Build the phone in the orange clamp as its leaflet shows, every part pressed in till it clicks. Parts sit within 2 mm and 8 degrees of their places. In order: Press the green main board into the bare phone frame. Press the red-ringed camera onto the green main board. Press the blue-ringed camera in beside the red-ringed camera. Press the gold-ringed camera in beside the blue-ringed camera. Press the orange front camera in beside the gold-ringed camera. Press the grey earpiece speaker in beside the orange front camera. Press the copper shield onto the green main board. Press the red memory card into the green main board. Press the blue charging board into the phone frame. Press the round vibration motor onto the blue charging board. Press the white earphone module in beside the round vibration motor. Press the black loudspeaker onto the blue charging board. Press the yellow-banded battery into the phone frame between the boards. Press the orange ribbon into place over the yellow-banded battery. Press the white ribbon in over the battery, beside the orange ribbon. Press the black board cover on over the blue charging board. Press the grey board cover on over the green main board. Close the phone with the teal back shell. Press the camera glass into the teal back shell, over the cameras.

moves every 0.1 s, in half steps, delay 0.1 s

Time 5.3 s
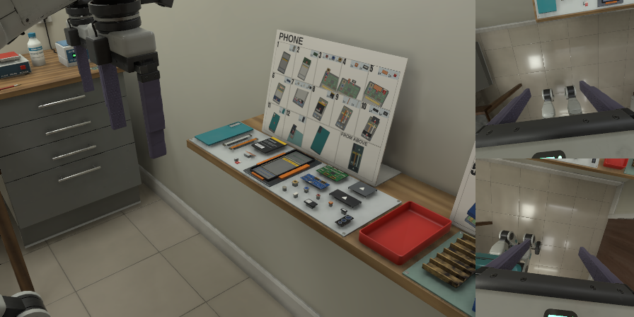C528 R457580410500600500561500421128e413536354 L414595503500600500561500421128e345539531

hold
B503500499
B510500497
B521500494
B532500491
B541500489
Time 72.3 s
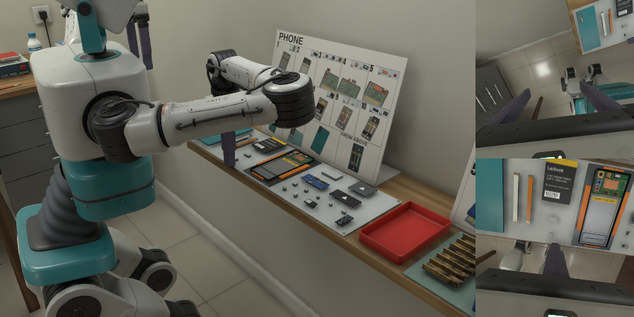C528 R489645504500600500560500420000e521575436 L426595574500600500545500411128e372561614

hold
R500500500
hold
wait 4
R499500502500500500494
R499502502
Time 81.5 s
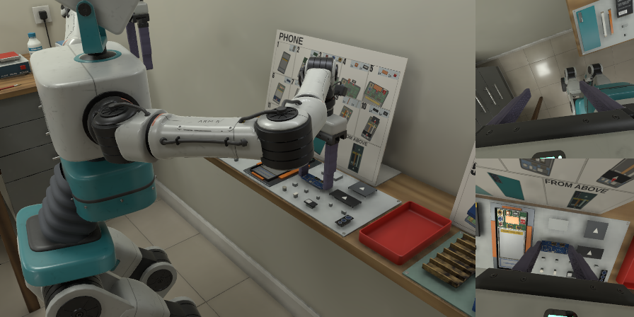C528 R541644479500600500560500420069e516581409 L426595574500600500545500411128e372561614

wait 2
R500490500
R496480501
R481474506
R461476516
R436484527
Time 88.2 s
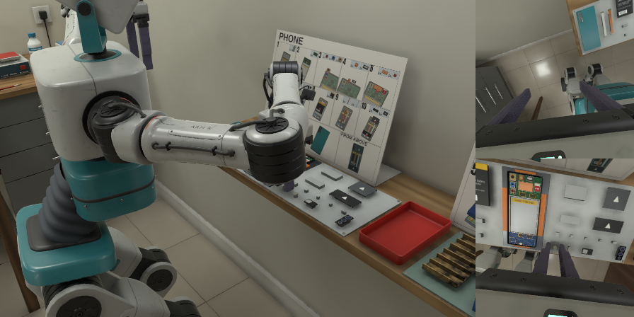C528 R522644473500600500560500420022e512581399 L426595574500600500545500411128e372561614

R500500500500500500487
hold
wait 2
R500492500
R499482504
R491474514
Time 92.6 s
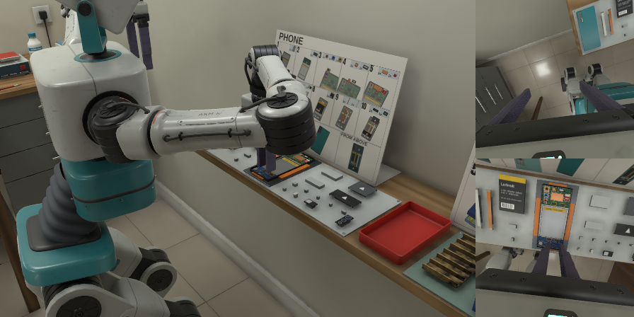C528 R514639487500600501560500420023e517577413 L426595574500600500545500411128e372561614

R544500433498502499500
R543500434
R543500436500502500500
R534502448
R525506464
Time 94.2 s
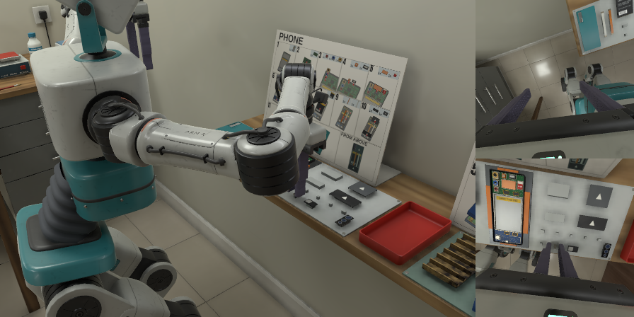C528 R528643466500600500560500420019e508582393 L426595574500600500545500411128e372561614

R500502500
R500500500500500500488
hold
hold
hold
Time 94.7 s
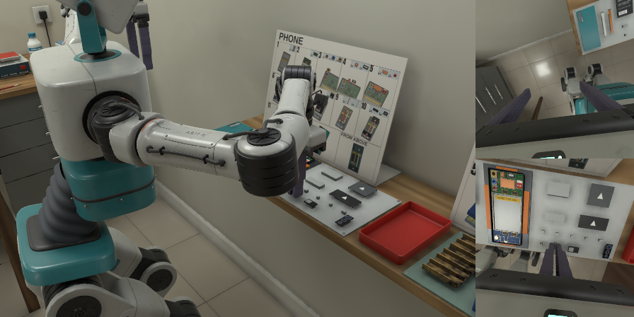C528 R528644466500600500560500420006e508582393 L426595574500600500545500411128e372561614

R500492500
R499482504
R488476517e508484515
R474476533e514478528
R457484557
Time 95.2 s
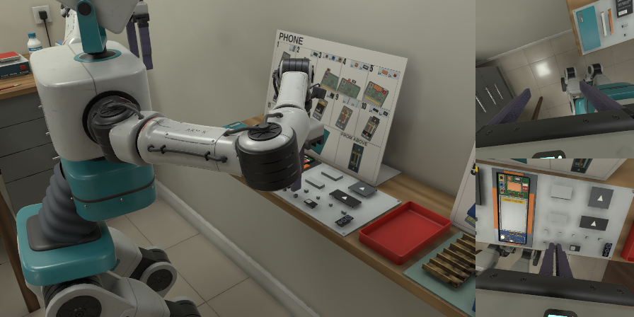C528 R526640468500600500560500420006e509581394 L426595574500600500545500411128e372561614

R445494576
R438500584
R438502583
R450508566
R466514545e512494546
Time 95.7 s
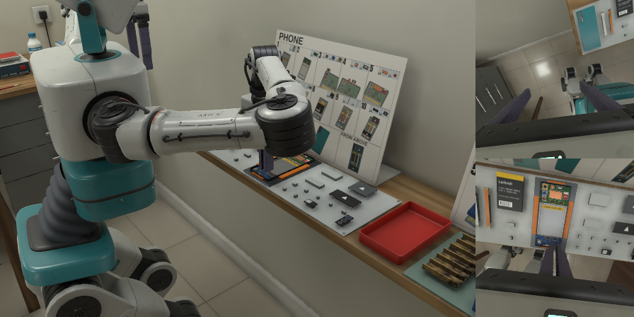C528 R511639489500600500560500420006e517577412 L426595574500600500545500411128e372561614

R484518522
R496516507
R500512500
R502508501
hold
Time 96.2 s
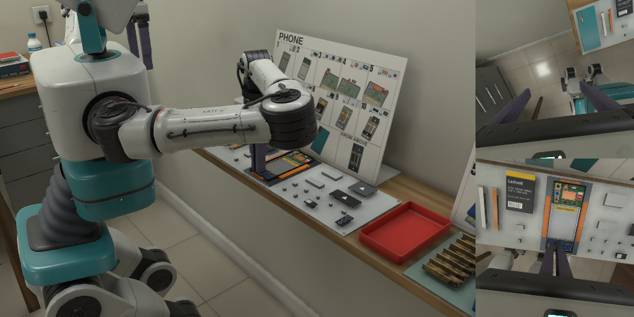C528 R508643493500600500560500420006e519577419 L426595574500600500545500411128e372561614

hold
hold
R500500500500500500505
hold
hold
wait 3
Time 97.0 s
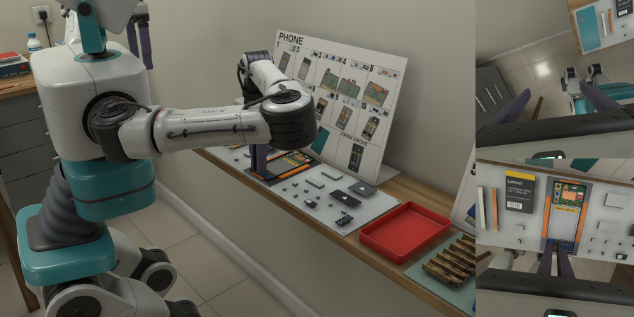C528 R508643493500600500560500420011e519577419 L426595574500600500545500411128e372561614

R500498500
R500494500
R505494497
R516498491
R518504489
R508510494
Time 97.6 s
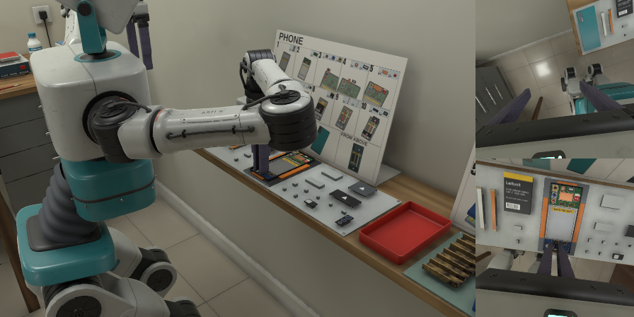C528 R510642492500600500560500420011e519577418 L426595574500600500545500411128e372561614

R500514500
R499514502
R500514500
hold
hold
R500498500
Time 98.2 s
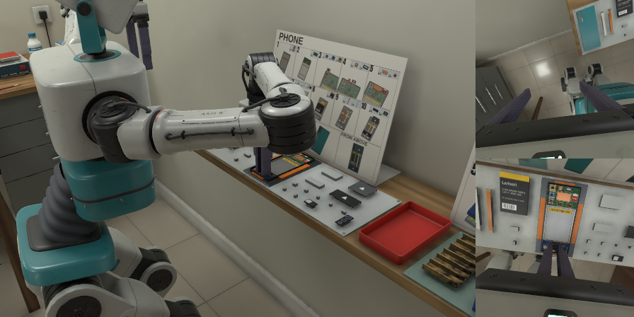C528 R511644492500600501560501420011e518578417 L426595574500600500545500411128e372561614

R501484498498500499533
R510474484
R522472465
R538484443
R551494424
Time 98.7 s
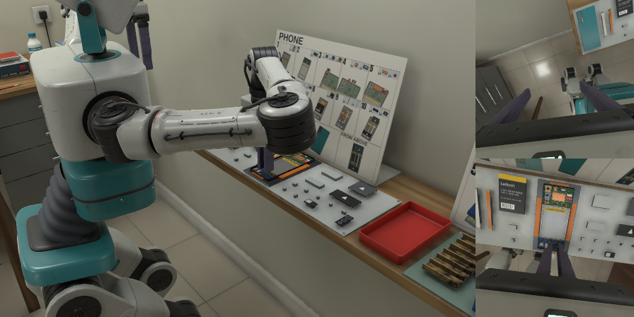C528 R513639488500600500560500420024e517577413 L426595574500600500545500411128e372561614

R555500417e468510421
R558500416e465508429
R558500416e464508437
R555502419
R543502436
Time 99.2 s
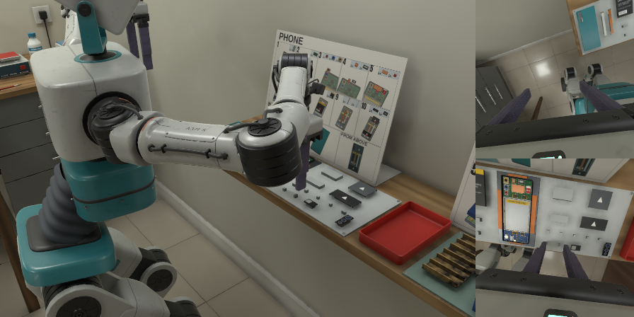C528 R528639466500600500560501420044e508580394 L426595574500600500545500411128e372561614

R529504457
R518508479
R510512495
R504510501
hold
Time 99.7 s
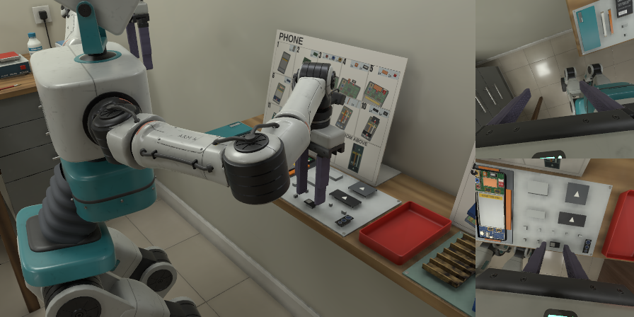C528 R535640456500600500560500420044e504582388 L426595574500600500545500411128e372561614

hold
hold
R499506502500500500496
R499514502
R500516500
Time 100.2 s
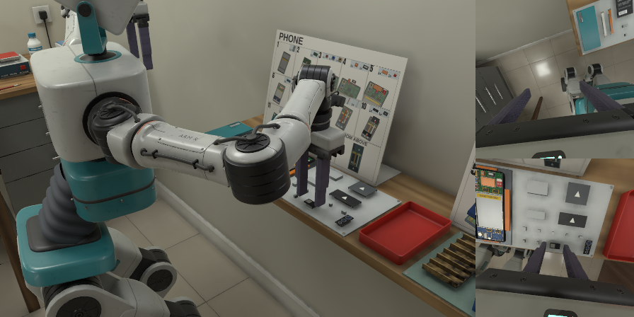C528 R535641456500600500560500420044e505582388 L426595574500600500545500411128e372561614

R501512498
R501508498
hold
hold
R500500500500500500485
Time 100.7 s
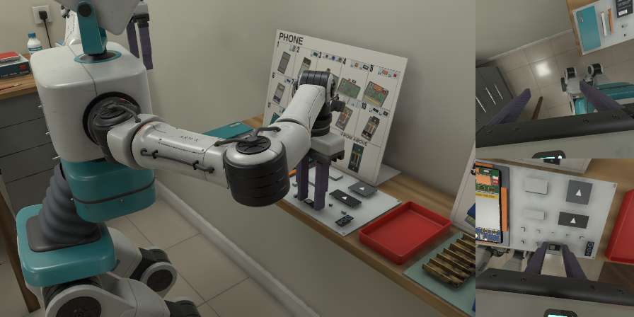C528 R535644456500600500560500420040e504583388 L426595574500600500545500411128e372561614

hold
hold
hold
R500490500
R497480503
R489474515
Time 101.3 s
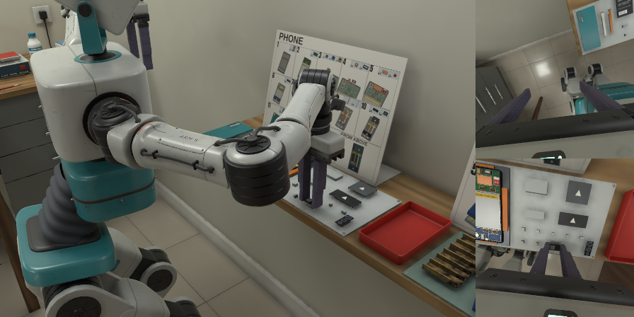C528 R535643456500600500560500420027e504583388 L426595574500600500545500411128e372561614

R479476531
R464484551
R453494564
R447500571e528484548
R446500572
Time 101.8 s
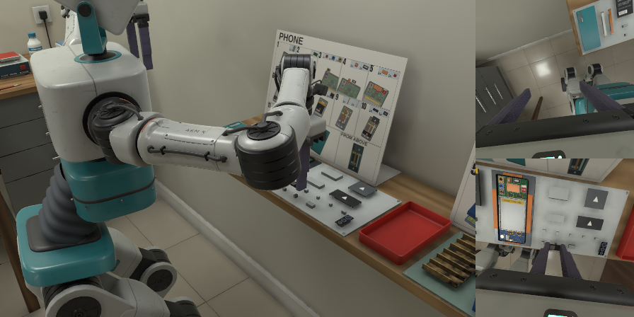C528 R526639468500600499560499420027e509580395 L426595574500600500545500411128e372561614

R448500573
R448502571
R457508557
R470514538
R485518518
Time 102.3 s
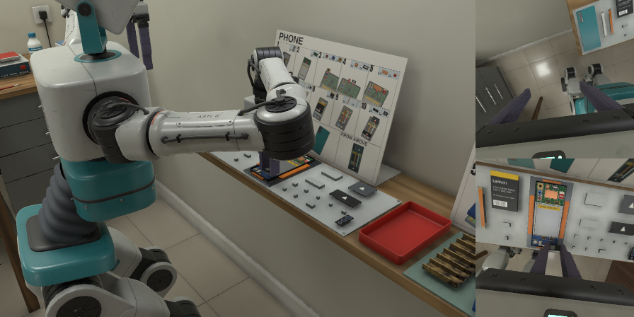C528 R514640486500600499560499420027e516577411 L426595574500600500545500411128e372561614

R496516505
R502512501502500501500
R502508501
R500504500
hold
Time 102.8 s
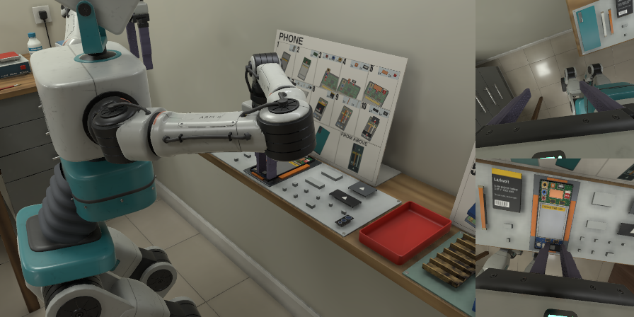C528 R513643488500600500560500420027e517579413 L426595574500600500545500411128e372561614

hold
R500500500500500500505
hold
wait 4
R500498500
R500494500
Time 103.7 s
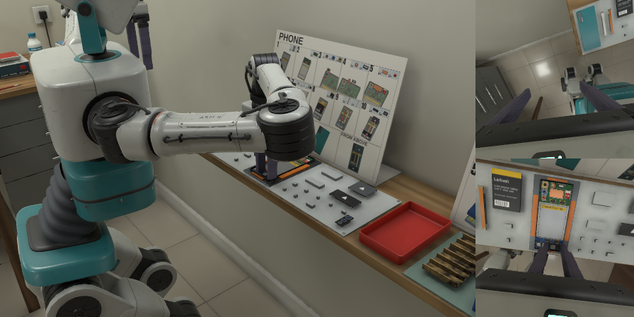C528 R513643488500600500560500420032e517579413 L426595574500600500545500411128e372561614

R494494511
R486498529e507488530
R485504531
R492510516
R499514504
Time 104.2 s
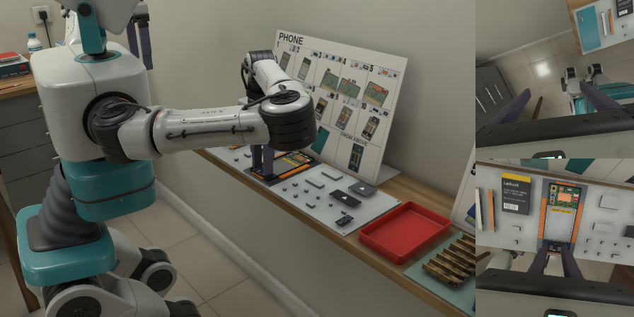C528 R510643492500600500560500420032e518577417 L426595574500600500545500411128e372561614

R500514500
R501516498
hold
hold
R501498498
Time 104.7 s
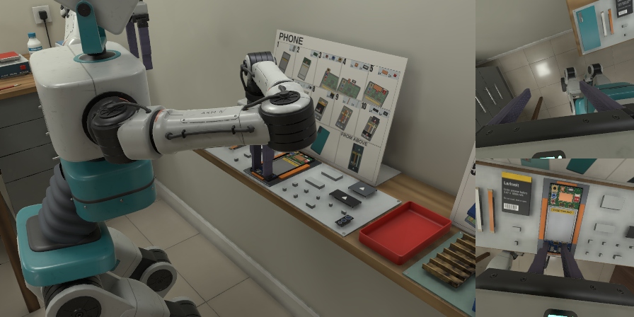C528 R510644493500600500560500420032e519578418 L426595574500600500545500411128e372561614

R500484500500500500540
R503474516500500500540
R505474535500500500540
R510484558500500500539
R512494576
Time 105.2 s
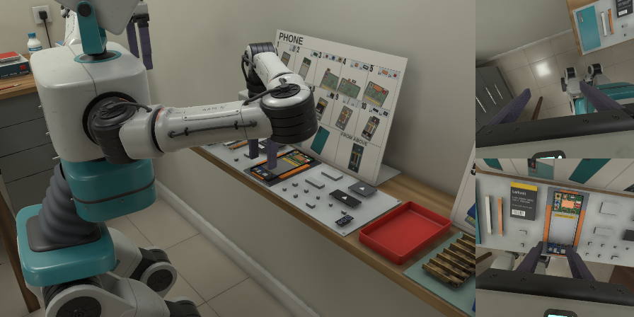C528 R511639498500600500560500420071e519576422 L426595574500600500545500411128e372561614

R513500585500502500500
R513500587
R513500587503502499500
R512500582503502499500
R510502565e490494562
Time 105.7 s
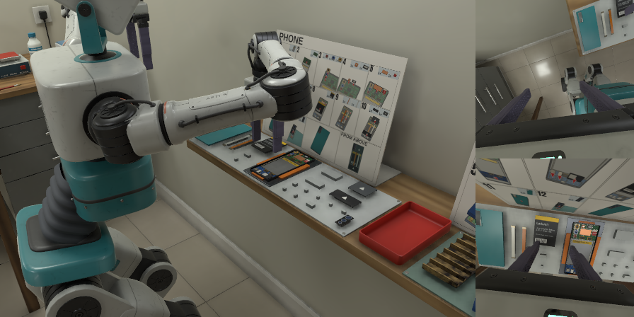C528 R515639521500600500558500419077e520575444 L426595574500600500545500411128e372561614

R507506547
R508510526
R506514508
R504508501
hold
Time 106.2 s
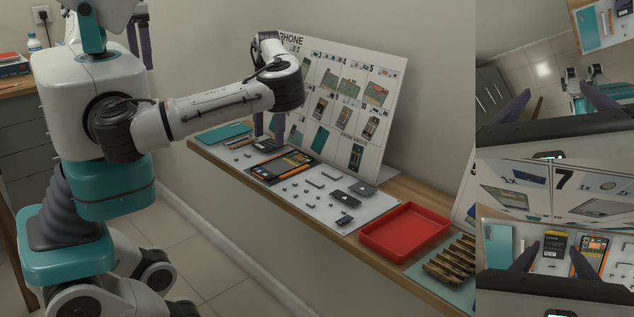C528 R517641529500600500558500419077e518575454 L426595574500600500545500411128e372561614

hold
R500506500500500500497
R501512498
R501514498
R500512500
hold
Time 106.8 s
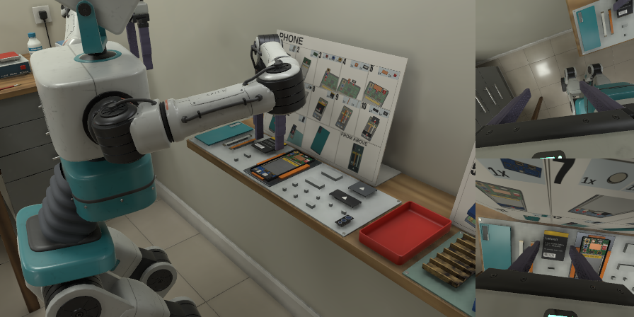C528 R517643529500600500558500419074e519576454 L426595574500600500545500411128e372561614

R500502500
R500500500500498500484
hold
R500500500500500500500
hold
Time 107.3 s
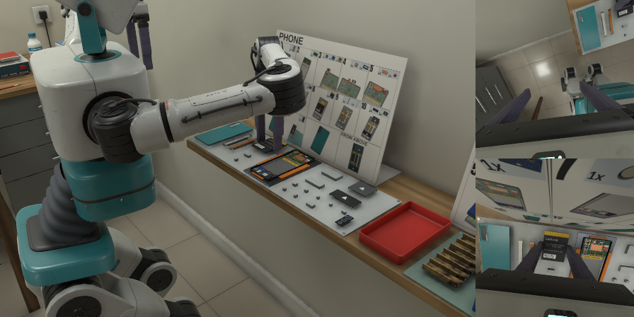C528 R517644529500600500559500419061e519577454 L426595574500600500545500411128e372561614

R500500500500500500496
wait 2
R500492500
R501484496
R504476482
R507476462
R512484439
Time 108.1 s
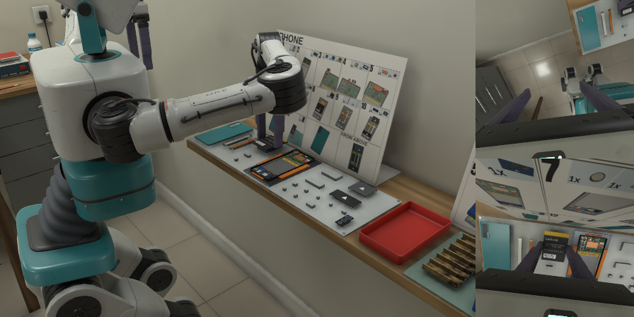C528 R517640527500600500559500419061e519576452 L426595574500600500545500411128e372561614

R517494419
R518498409500498500500
R517500413
R513508430497498501500
R510516453
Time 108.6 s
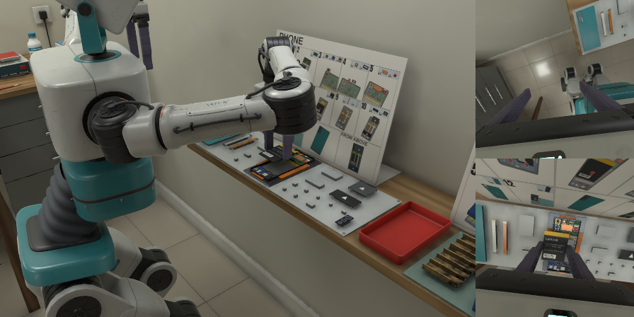C528 R521639505501600501560501420061e520576431 L426595574500600500545500411128e372561614

R506518477
R503516492
R500512500
R500508500
hold
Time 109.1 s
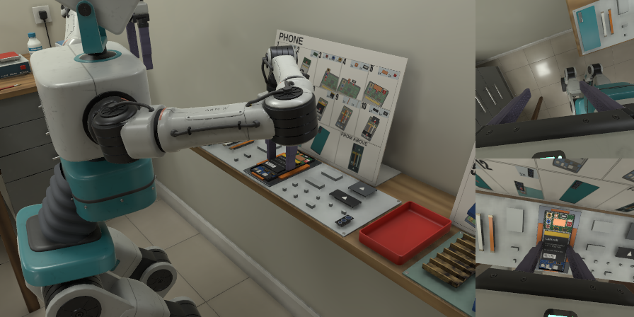C528 R522643500500600500560500420061e520578425 L426595574500600500545500411128e372561614

hold
hold
R500500500500500500510
R500500500500500500505
hold
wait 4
